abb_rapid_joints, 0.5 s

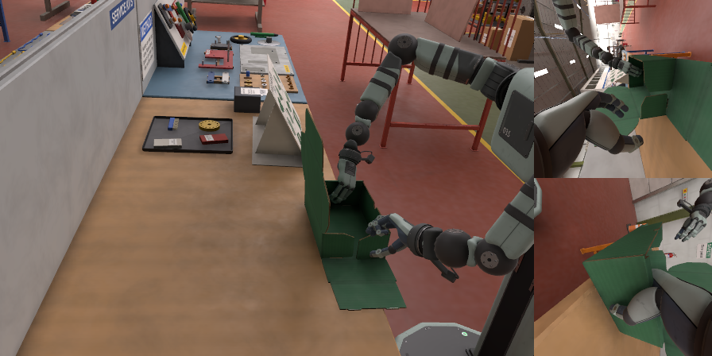R joints 105 33 35 99 1 -4 -125, 521 -122 25, 42 -3 -91, -3 100 -5, 4, tips 12 27 104, 16 43 104, 4 44 104, -11 45 101. L joints 121 38 -8 102 -59 -14 -128, 511 220 131, 66 -29 -69, 11 95 -30, 44, tips 13 -11 104, 20 -68 105, 5 -67 105, -8 -34 55. Torso joints 785. Base. Camera 829 1033 747, -8 -87 -49, -100 5 7
T_ROB_R: MoveAbsJ [105.1,33.0,34.5,98.8,0.9,-4.2,-124.8], vmax, fine, tool0;
T_ROB_R: g_MoveTo 4.1;
T_ROB_R: Set_thumb [11.7,26.9,103.6];
T_ROB_R: Set_index [16.2,43.1,104.0];
T_ROB_R: Set_middle [3.8,44.1,103.6];
T_ROB_R: Set_ring [-10.6,44.9,100.9];
T_ROB_L: MoveAbsJ [121.1,38.5,-8.1,101.9,-58.9,-13.9,-127.7], vmax, fine, tool0;
T_ROB_L: g_MoveTo 44.0;
T_ROB_L: Set_thumb [12.9,-10.9,103.9];
T_ROB_L: Set_index [20.1,-67.8,104.7];
T_ROB_L: Set_middle [4.9,-67.1,104.9];
T_ROB_L: Set_ring [-8.3,-33.9,55.3];
Set_torso [785.2];
Set_base [0.0,0.0,0.0];

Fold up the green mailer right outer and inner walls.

T_ROB_R: MoveAbsJ [103.9,32.5,34.6,97.7,0.6,-4.6,-124.8], vmax, fine, tool0;
T_ROB_R: g_MoveTo 0.0;
T_ROB_R: Set_thumb [15.0,48.7,95.6];
T_ROB_R: Set_index [16.4,33.8,99.9];
T_ROB_R: Set_middle [3.9,41.6,102.8];
T_ROB_R: Set_ring [-10.3,44.1,100.3];
T_ROB_L: MoveAbsJ [102.2,52.8,13.2,74.3,-68.8,-45.6,-100.1], vmax, fine, tool0;
T_ROB_L: g_MoveTo 44.3;
T_ROB_L: Set_thumb [13.0,-10.7,104.0];
T_ROB_L: Set_index [20.2,-68.0,104.7];
T_ROB_L: Set_middle [4.9,-67.2,104.9];
T_ROB_L: Set_ring [-8.2,-34.0,55.1];
Set_base [-0.1,0.0,0.0];
